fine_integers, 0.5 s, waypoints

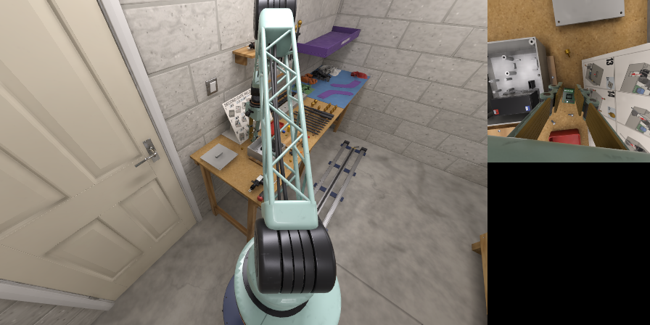R 603 -644 873, 2 8 -100, 97 -25 0, 33. Base. Head -51 47. Camera 31 148 1653, 43 -53 -73, -77 -63 0
60254,-64433,87263,-24399,-18937,-1033,3292,0,0,0,-8828,8200

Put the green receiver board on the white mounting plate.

60226,-64552,85267,-24314,-19041,-1029,3291,-1,-25,0,-8828,8201
